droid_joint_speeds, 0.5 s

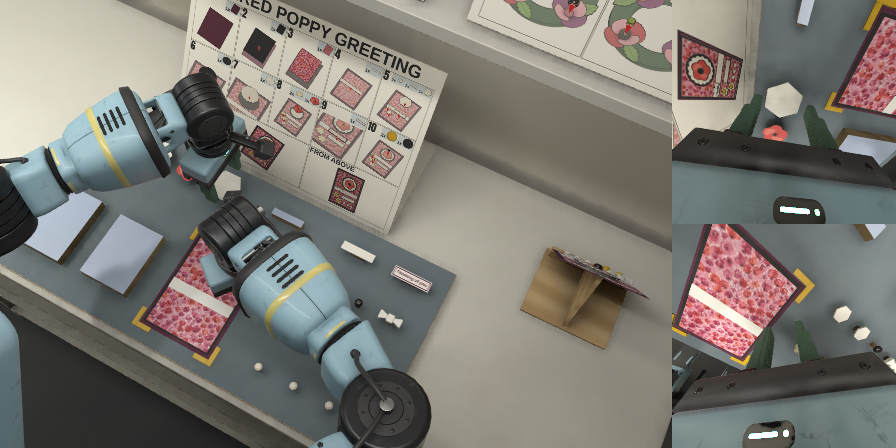R joints 97 21 -94 90 81 -83 18, 484 -68 52, 0 0 -100, 79 -61 0, 30. L joints 88 0 -61 40 55 -93 -56, 622 70 53, 0 0 -100, -100 0 0, 59. Torso joints 478. Base. Camera 211 -362 1107, 37 20 -91, 48 -88 0

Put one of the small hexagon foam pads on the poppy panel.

[0.00, 0.04, 0.03, -0.39, 0.05, 0.02, 0.20, 0.73, 0.00, -0.01, 0.00, -0.02, 0.00, 0.01, -0.01, 0.47, 0.001, 0.000, 0.000, 0.000]
